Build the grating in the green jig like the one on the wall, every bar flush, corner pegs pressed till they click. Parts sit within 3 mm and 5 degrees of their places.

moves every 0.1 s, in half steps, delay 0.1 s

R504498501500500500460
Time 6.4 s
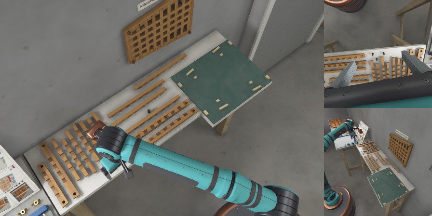C563 R456790341500600500429500430110

R507502507500496500460
R513508521500490500460
R520518538500480500460
R527526554500472500475
R534534569500464500500
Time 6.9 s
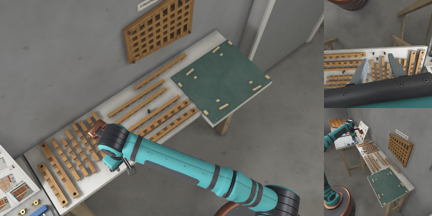C563 R458793346500600500436500424044

R540542582500458502500
R544546591500452502500
R548550596500450500500
R547550598502450500500
R547550600502450500500
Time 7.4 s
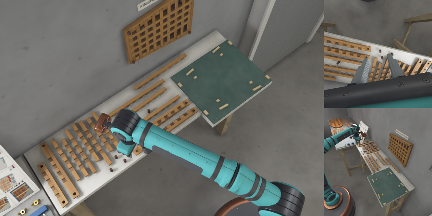C563 R466803364500600499464500407044

R547550600502450500500
R547550600500448500500
R547552598500448500500
R547552598500448500500
R547552598502450500500
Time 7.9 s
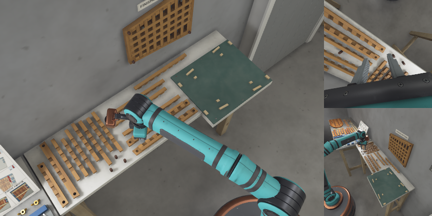C563 R475814384500600499499499400044

R547552598502450500500
R545554598502450500500
R546556596502448500500
R543564589500450500500
R540570582500450500500
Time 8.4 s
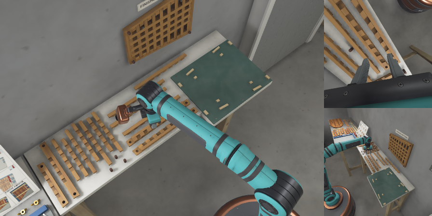C563 R484825404500600500535500406044

R533574567500454500500
R523572551502460500500
R517564531502468500500
R509552516502478500500
R505538505500486500500
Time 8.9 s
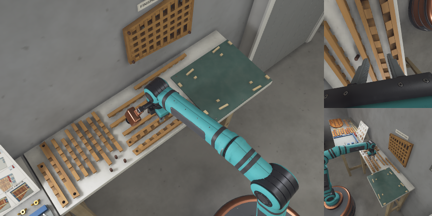C563 R488840414499600500559500419044

R502520500
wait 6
R502496498
hold
hold
hold
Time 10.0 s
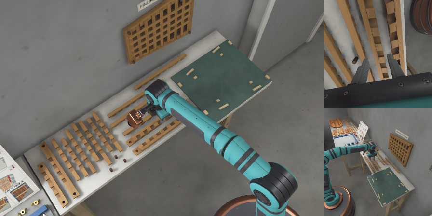C563 R488842414500600500561500421044

R500500498
R501512496
R501528496
R501542496
R500550498
R500546498
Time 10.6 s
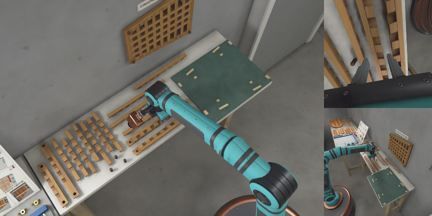C563 R488847414500600500561500421044

R500538498
hold
R502508498
hold
R502498498500500500460
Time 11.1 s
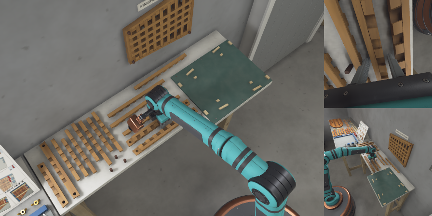C563 R488853414500600500561500421044

R500498498500500500460
R500498498500500500460
hold
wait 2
R502480498
R502458500
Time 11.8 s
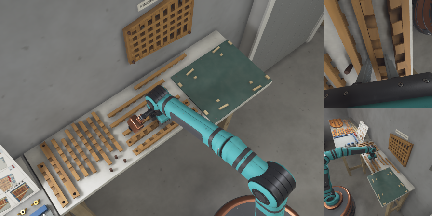C563 R488853414500600500561500421029

R507430505502498500500
R513412517
R533412543500496500500
R554424571
R574446597500496500500
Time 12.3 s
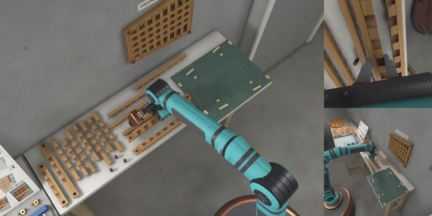C563 R491840418499600500562500422029

R584468611500496498500
R589482616
R590492618502496498500
R590496618502496500500
R590496618502494500500
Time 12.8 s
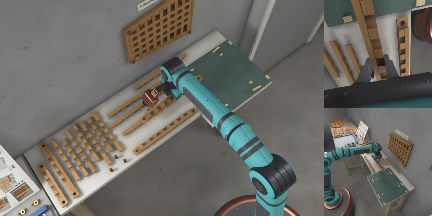C563 R507834441500600500564500424029

R590498618
R590498620500496498500
R588498620500496498500
R588498620
R589498618502496498500
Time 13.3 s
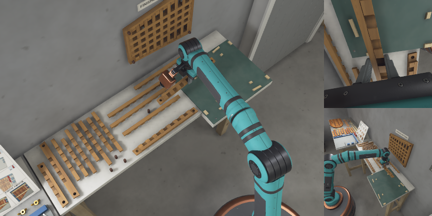C563 R525834465499600499567500426029

R589500616502496498500
R587506613502496498500
R584516609500496500500
R570530594500496500500
R556542573
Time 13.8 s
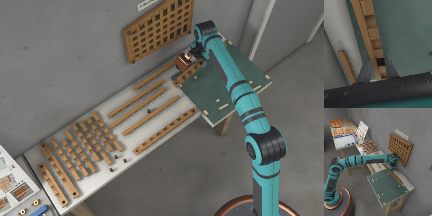C563 R543836489499600499569500428029

R537546545502498498500
R520542524502498498500
R509528508
hold
R500502498
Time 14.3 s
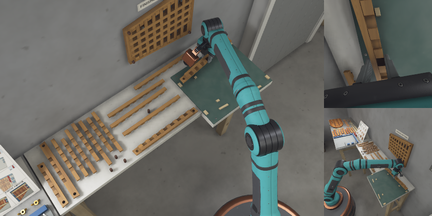C563 R549845497500600500570500429029

hold
hold
R499508496
R499520494
R499524494
R499520496
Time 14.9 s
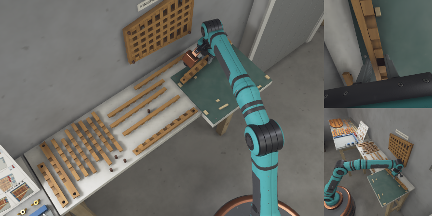C563 R549848497500600500570500429029

R498514498
R500510498
R500510498
R500508498500500502500
hold
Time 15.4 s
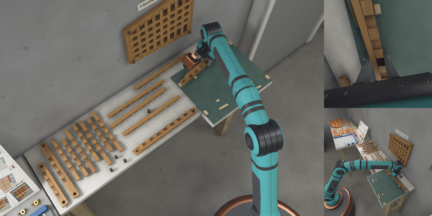C563 R549851497500600500570500429029

hold
hold
R500502498500500500511
hold
hold
hold
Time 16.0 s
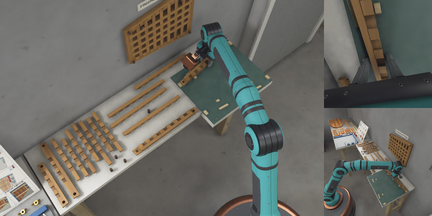C563 R549852497500600499570500429040

hold
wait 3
R499492496
R499476496
R499456496
R494432487
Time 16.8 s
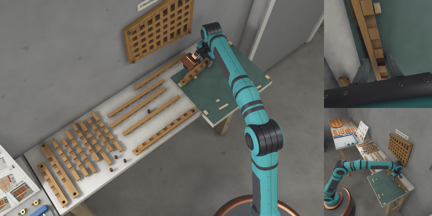C563 R548849497499600500570500429040

R487418473500502500504
R468420441
R451434410500504500500
R437456385500504500500
R432472372500504500500
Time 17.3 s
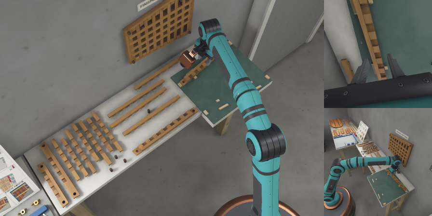C563 R542836485499600500569500427044

R428486367500504500500
R426494367500504500500
R426496367500506500500
R426496367
R426496367500504500500
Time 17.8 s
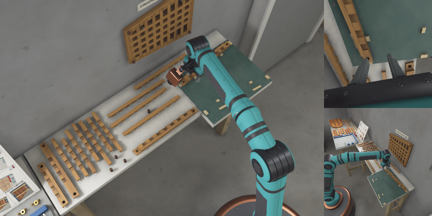C563 R527835459500600500566500425044

R427496365500504502500
R427498365500504502500
R427498365500504502500
R426498367498504500500
R426498367498504500500
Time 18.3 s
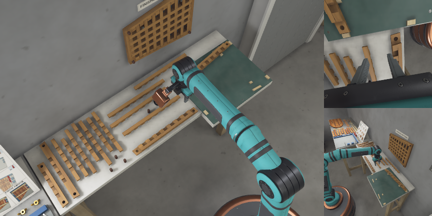C563 R512835432500600501564501423044

R428500369498504502500
R431506374500504502500
R439516387500504502500
R450526408
R465534437
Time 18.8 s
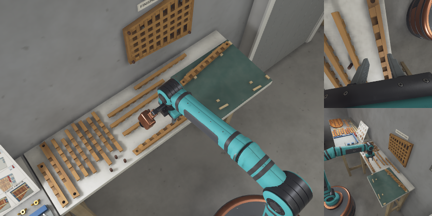C563 R499837408500600501562501421044

R480538462498502502500
R491528482
hold
R501504496500500500500
hold
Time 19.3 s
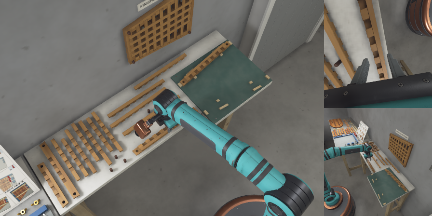C563 R497842403500600500561500421044

hold
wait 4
R500512500
R500528500
R500544500
R500550500
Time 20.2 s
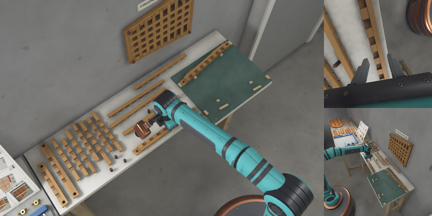C563 R496845403500600500561500421044

R502546500
R502536500
R502522498
hold
hold
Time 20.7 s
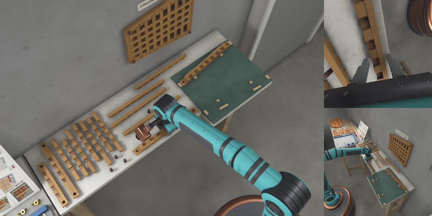C563 R496853403500600500561500421044

R500498498500500500460
R500498498500500500460
R500498498500500500468
hold
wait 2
R502480500
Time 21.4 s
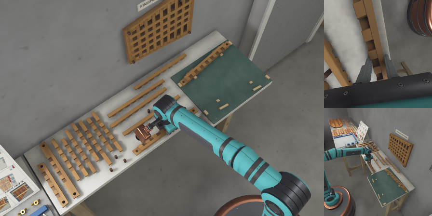C563 R496854403500600500561500421029

R502458500
R508430503
R519414507500502500500
R547414523500504500500
R576422538
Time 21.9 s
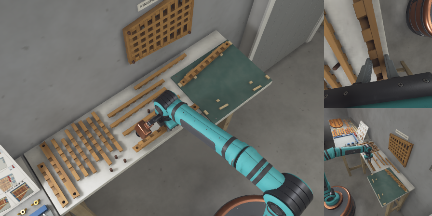C563 R499842404500600500561500421029

R604444553500504500500
R621464560500504500500
R629482564500506500500
R630494566
R632498569502504498500
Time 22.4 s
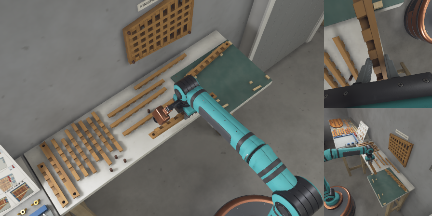C563 R522834417499600499558500419029

R632498569502504498500
R632498569502506498500
R632498567
R632498567500506498500
R632498567
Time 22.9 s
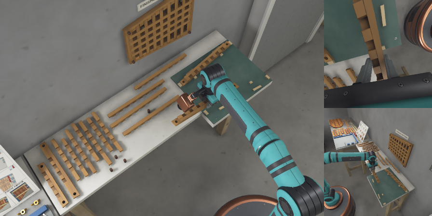C563 R548835431499600500556501417029

R630498566500504498500
R630502566500504498500
R626508565500504498500
R621518562500504498500
R602530553502504498500
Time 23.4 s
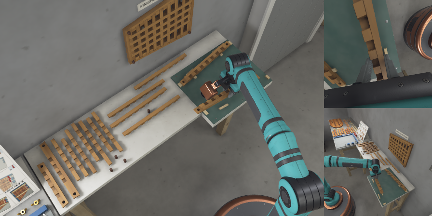C563 R574836445499600499553500415029

R582542541502504498500
R552548526
R528546513500502498500
R511530504
R504516499
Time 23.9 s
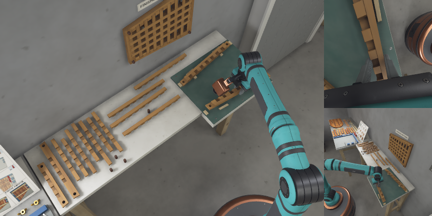C563 R585845451499600500551500414029

hold
hold
hold
R499508496
R497518495
R497522495500500498500
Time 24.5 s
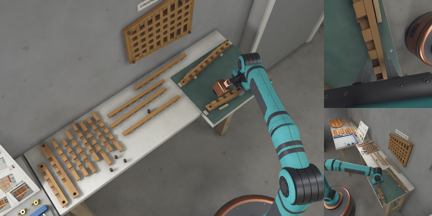C563 R585846451499600500551500414029

R499520496
R499516496
R500512498
R500510498
R500508498
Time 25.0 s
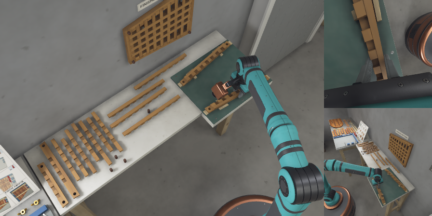C563 R584851450500600500551500414029

hold
hold
hold
R500502498500500500511
hold
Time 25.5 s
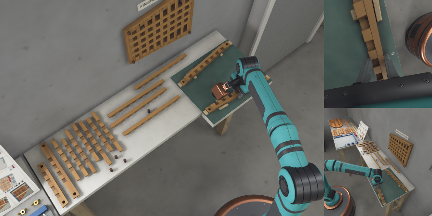C563 R584851450500600500551500414033

hold
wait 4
R498496498
R498486498
R500468498
R495444495502504500500
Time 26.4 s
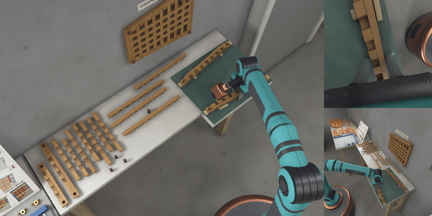C563 R584851451500600500551500414040

R486422489502508500500
R459418478500514500504
R427426464500518500500
R397446451500522500500
R376464443500524500500
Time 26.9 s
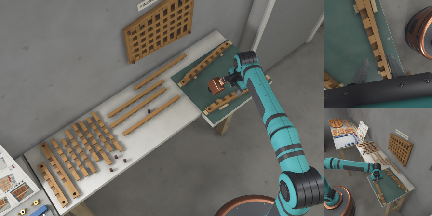C563 R575837446500600500543500410044

R369480438500526500500
R365490437500526502500
R365496437500526502500
R363496437500526502500
R363498437500526502500
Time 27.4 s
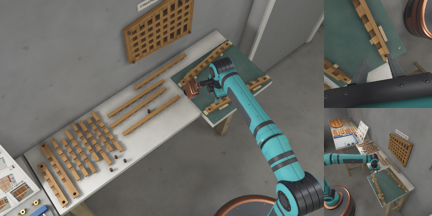C563 R548834434501600500526500403044

R363498437500526502500
R363498437500526502500
R363498437500526502500
R363498437500526502500
R363498437500526502500
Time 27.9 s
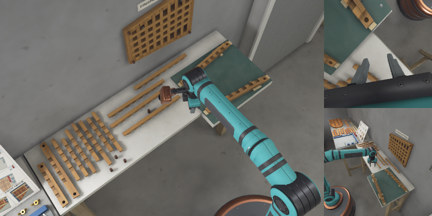C563 R520834421501600500507500400044

R363498437500526502500
R363500437500526502500
R363500437500526502500
R363498437500526502500
R363498437500526502500
